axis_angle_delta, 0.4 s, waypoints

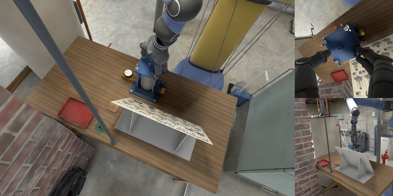R 708 -347 264, -12 -20 -97, 53 81 -23, 76, tips 0 -50 176, 15 47 178, -15 49 178. Base. Camera 1148 -216 900, -40 -11 -91, -39 92 6

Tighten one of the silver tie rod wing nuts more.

position: 2.2 -0.1 -0.5; rotation: -0.05 0.03 1.00 25.8; gripper: 9.4; thumb: 0.0 0.0 0.0; index: 0.0 3.4 -0.4; middle: 0.0 -0.3 0.1
base: 0.0 0.0 0.0
